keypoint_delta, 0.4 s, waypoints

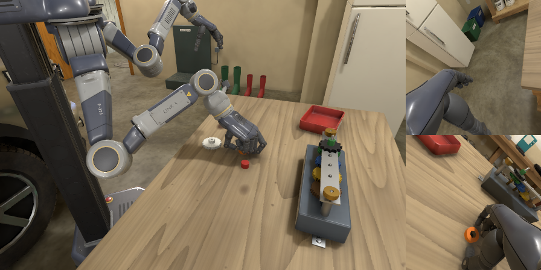R 99 429 573, 0 100 0, 92 0 -40, 28, tips 16 17 107, 16 76 108, 6 43 74, -10 41 64, -22 39 58. L 13 243 1108, 0 100 0, -95 0 -32, 96, tips 15 12 123, 21 -106 124, 4 -106 125, -13 -107 122, -28 -104 102. Base. Camera 429, -3 53 85, 100 5 0

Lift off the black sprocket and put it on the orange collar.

R500469500505501499497501503t500500500i500500500m500500500r500500502l500500500 L500500500500500500500500500 B500500500
